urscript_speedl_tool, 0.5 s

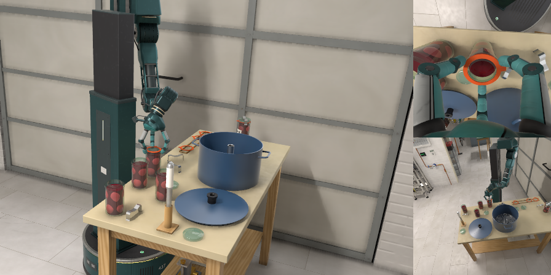R -187 668 1703, -1 100 -1, 74 1 67, 67, tips 0 -42 153, 36 21 152, -36 21 153. Base. Camera 793, 2 33 94, 100 -7 0

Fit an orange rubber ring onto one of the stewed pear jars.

speedl(in_tool([0.000, 0.000, 0.004, -0.02, 0.00, 0.00]), a=5)
rq_move(129)
set_thumb([0.000, -0.009, 0.000])
set_index([0.010, 0.006, 0.000])
set_middle([-0.006, 0.004, 0.000])
set_base([0.000, 0.000, 0.000])
